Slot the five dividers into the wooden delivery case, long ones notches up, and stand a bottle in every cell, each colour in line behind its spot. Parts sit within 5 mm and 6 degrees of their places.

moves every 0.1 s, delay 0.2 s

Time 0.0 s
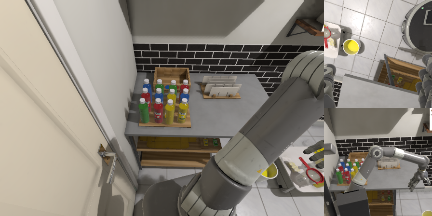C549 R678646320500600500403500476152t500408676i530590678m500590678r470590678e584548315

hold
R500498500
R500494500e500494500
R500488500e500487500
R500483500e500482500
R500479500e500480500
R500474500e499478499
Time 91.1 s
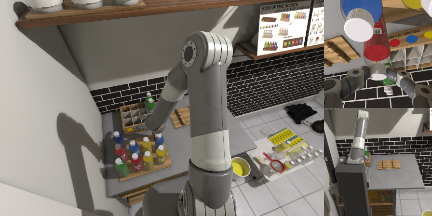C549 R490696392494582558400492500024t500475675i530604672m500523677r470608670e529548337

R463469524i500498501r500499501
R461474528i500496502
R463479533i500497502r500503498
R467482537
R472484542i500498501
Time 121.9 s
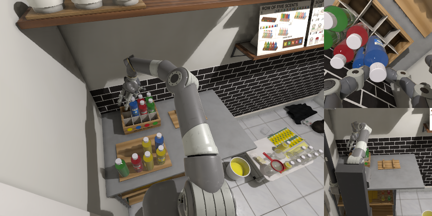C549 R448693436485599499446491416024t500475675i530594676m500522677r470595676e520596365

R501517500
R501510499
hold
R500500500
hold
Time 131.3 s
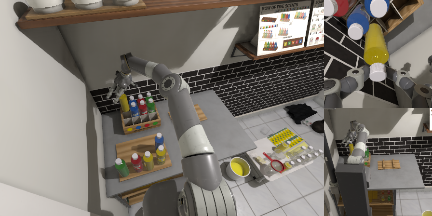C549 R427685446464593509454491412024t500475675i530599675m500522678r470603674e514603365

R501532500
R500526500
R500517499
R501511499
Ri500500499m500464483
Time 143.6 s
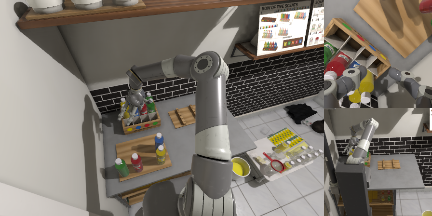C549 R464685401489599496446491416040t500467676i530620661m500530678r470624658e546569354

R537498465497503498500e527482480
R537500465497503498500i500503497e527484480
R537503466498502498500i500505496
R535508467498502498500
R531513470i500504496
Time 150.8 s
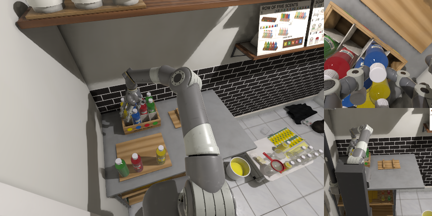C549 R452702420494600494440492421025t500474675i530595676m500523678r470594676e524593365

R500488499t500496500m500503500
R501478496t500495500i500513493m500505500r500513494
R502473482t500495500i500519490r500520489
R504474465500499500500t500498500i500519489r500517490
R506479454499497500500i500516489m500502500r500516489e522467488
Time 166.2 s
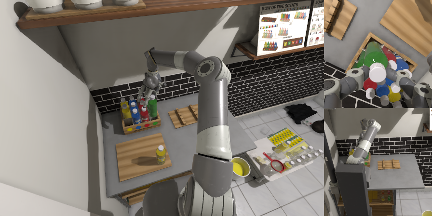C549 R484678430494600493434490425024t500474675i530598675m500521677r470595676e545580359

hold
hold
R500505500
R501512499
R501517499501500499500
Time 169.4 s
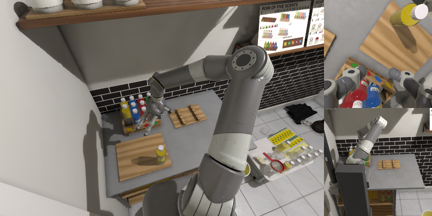C549 R493685385494600494437492423040t500467676i530624658m500530678r470624657e564563345

R510502448
R509507449499499500500
R508512455498499500500
R505517470
R503520486
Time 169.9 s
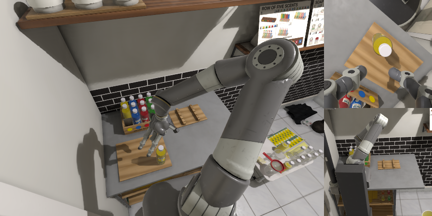C549 R499687356494600494439491421040t500467676i530625657m500530678r470624657e570552333

R501513496
R500504499
hold
hold
R500509501
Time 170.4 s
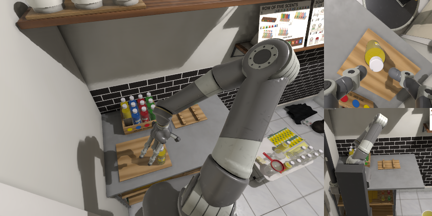C549 R500693350494600492439490421040t500467676i530625657m500530678r470624657e569553334

R500519500t500503500m500496500e498512514
R500521500t500504500m500495500
R500518500
R500511500t500504500m500495500
Rt500504500m500495500
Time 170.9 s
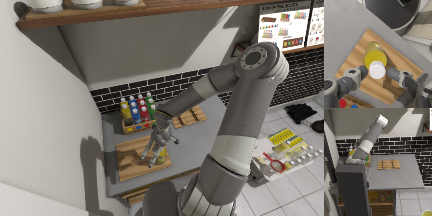C549 R500701350494600492439490421034t500470675i530625657m500527678r470624657e568557339

Rt500504500m500495500
R500499500t500499500m500499500
Rt500508498i500497502m500486495r500498501
Rt500517494i500494505m500473488r500495504
R500495500t500525490i500493506m500464482r500492507
R500486500i500492506m500466483r500492506
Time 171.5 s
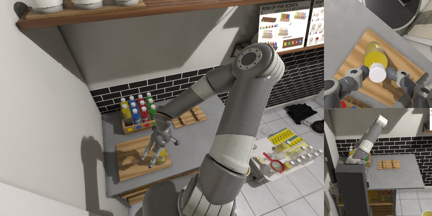C549 R500703350494600492439490421027t500472676i530623658m500522678r470623659e567559341

R497476503t500525490i500492506m500465483r500492506
R493466507i500492506r500491507
R486462515i500492505r500496503
R478464523i500492505e498496496
R473468528i500492505
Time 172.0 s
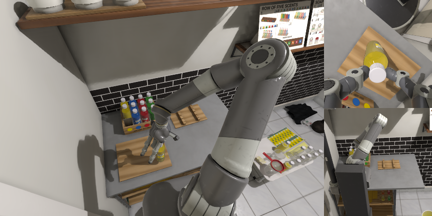C549 R496689354494600493439491421024t500474675i530611668m500521677r470608670e567552334

R470472532i500492505r500499500
R469475533i500492505
R468476533
R468477533i500496502r500496502
R469477533r500493504
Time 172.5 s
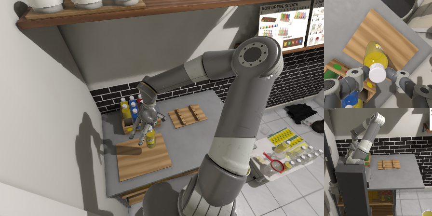C549 R482675369494600492439490421024t500474675i530600674m500521677r470607671e562553337

R468477533e478509515
R468476533i500499500r500494503
R469477534
R469477534i500498500r500497501
R468477533i500498501r500497501
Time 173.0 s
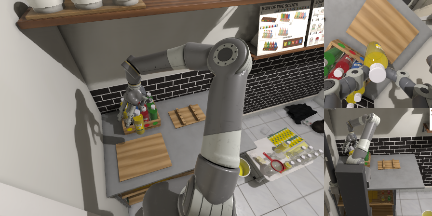C549 R462661389494599491439490421024t500474675i530596676m500521677r470599675e545559347

R468477533
R468483534r500497501
R467494535e461525514
R470510531e465531515
R478529524
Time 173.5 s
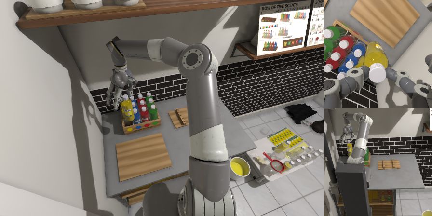C549 R444652408494599491439490421024t500474675i530595677m500521677r470595676e524568354

R487541515
R495544507
R499538501
R501528500
R501516499
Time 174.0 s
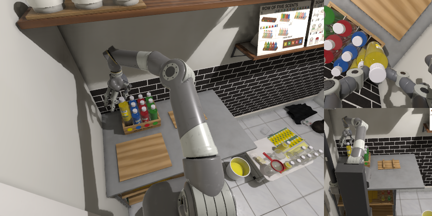C549 R437671415495599491439490421024t500474675i530595677m500521677r470594676e515581359

R501506500501500501500
hold
hold
hold
hold
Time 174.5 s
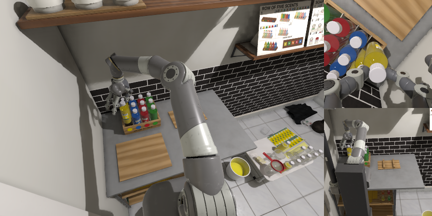C549 R436677415494600492439490421024t500474675i530595677m500521677r470594676e516585360

R500504499
R500511499501500499500
R500517499
R500520500e502514505
R501527500e502518506
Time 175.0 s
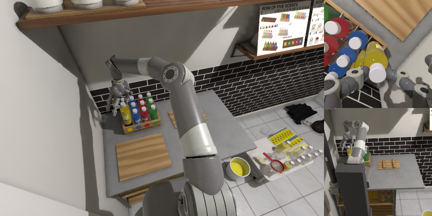C549 R436681415495600493439491421024t500474675i530595677m500521677r470594676e515586361

R502533500
R500532499
R500527499
R500518500
R501511500
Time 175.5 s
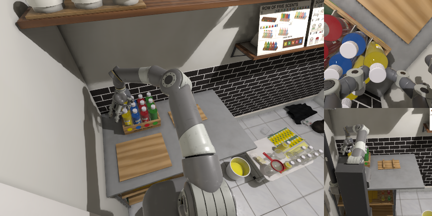C549 R437699415495600493439491421024t500474675i530595677m500521677r470594676e515596364

R501504500
hold
hold
hold
R500499500t500513496m500482494
R500498500t500500499m500499500
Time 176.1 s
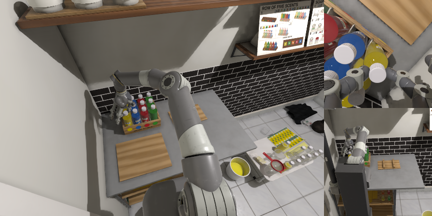C549 R437702415495600493439491421024t500474675i530595677m500521677r470594676e514598364

Rt500498500m500501500
R500496500t500497500m500502500
R500487500t500497500m500503500
R502477499t500495500i500509496m500506500r500509496
R507470498i500517491m500506500r500517491
R515469497t500498500i500518489r500517491
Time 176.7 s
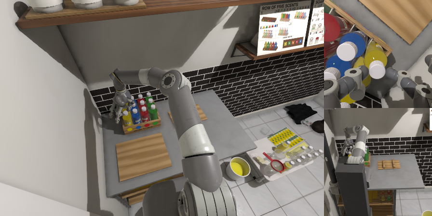C549 R437696415495600494439492421033t500469676i530596676m500526678r470596676e515594363

R530475494i500515490r500516490e531477497
R544484492i500513491r500515489
R551488491i500512491r500512491
R550489490r500508493
R549489490i500505496
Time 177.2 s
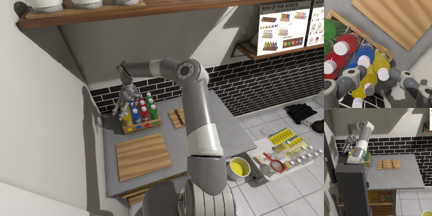C549 R455684412494600494439492421040t500467676i530620661m500530678r470621660e533581360

R550489490r500503498e541483487
R551489491i500501499r500504496
R551490491r500503497
R549490490
R546490491i500502498
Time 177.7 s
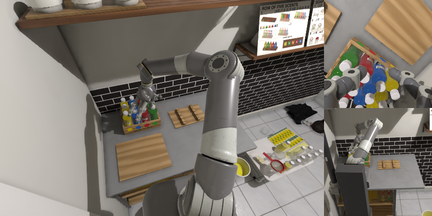C549 R480679407494600494439492421040t500467676i530624658m500530678r470624657e551572354

R537492493
R526494495e518495489
R513497498e510499495
hold
hold
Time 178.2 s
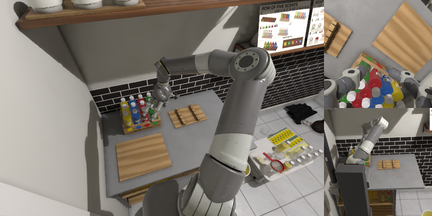C549 R500675404494600494439492421040t500467676i530623659m500530678r470625657e567564344

R499500500
hold
hold
hold
hold
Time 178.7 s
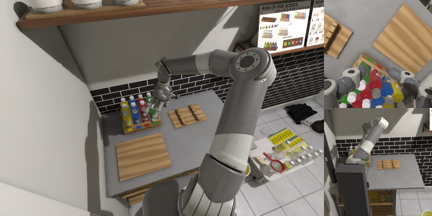C549 R500675404495600493439491421040t500467676i530623659m500530678r470625657e567564345

hold
hold
hold
hold
hold
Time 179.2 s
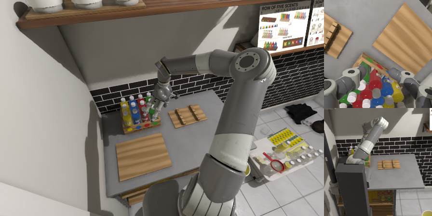C549 R500675404495600493439492421040t500467676i530623659m500530678r470625657e567564345

done
